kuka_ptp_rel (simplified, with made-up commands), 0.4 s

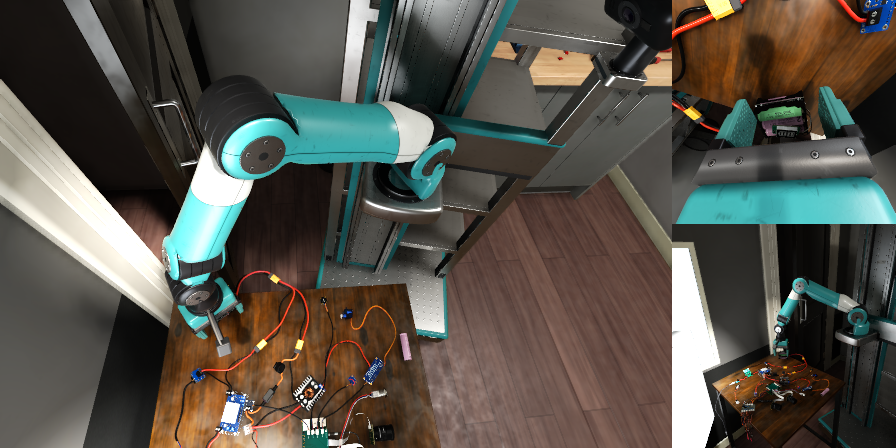R joints 51 57 101 -3 22 82, 528 -450 721, 3 4 -100, 75 -66 0, 78. Torso joints 624. Camera 710 -220 1462, -53 -1 -85, -14 99 7

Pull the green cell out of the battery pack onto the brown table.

PTP_REL {A1 -0.01, A2 0.93, A3 -0.51, A4 0.73, A5 -0.52, A6 0.00}
